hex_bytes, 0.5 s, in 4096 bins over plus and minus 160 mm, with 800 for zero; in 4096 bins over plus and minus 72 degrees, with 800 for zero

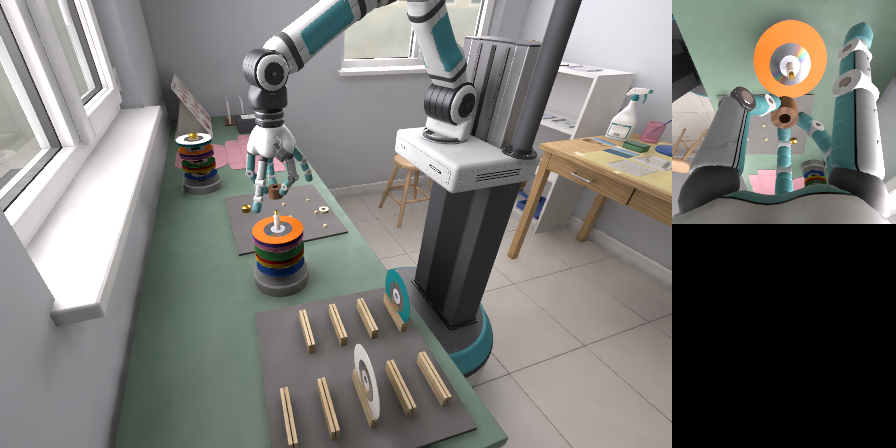R -134 358 712, 0 100 1, -84 -1 54, 27, tips 0 -20 146, 95 -31 143, 13 18 146, -13 18 146, -89 -29 145. Base. Camera 606, 1 54 84, 100 -2 0

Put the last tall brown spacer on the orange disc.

8B37B47FF80880C7B2EC080080C7F380080080080080080080C7EF7EF800800800800800800
